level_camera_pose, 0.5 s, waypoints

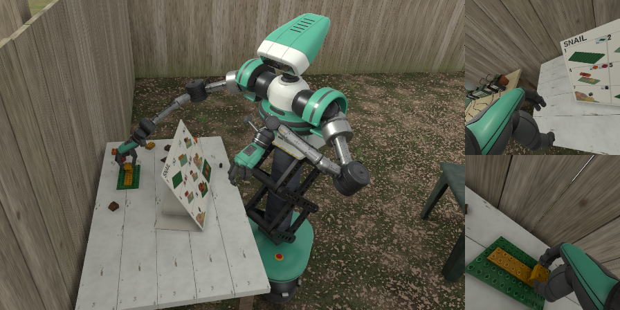R -439 957 1316, -1 100 0, -99 -1 -17, 26, tips 15 26 124, 24 66 125, 7 67 125, -10 43 56, -22 42 51. L 73 736 964, 0 100 0, 77 0 63, 53, tips 15 -13 124, 24 -81 126, 6 -81 125, -10 -40 66, -21 -39 60. Base. Camera 1001, 3 55 83, 100 -5 0
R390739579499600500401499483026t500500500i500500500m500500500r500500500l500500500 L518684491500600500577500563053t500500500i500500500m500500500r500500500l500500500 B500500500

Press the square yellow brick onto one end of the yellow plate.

R392741578500600500401500487011t504530489i498485495m499486494r500499500l501499500
